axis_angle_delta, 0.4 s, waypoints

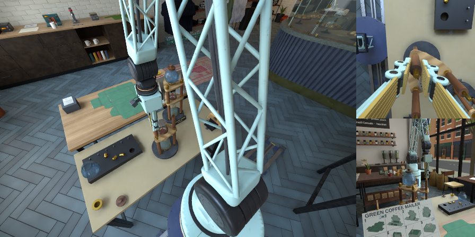R 487 -9 1089, 1 1 -100, 99 -14 1, 22. Base. Camera 43 163 1661, 53 -40 -75, -60 -80 0

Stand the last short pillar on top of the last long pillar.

position: 0.1 -0.1 -0.1; rotation: -0.87 0.50 0.02 0.5; gripper: 0.0
base: 0.0 0.0 0.0
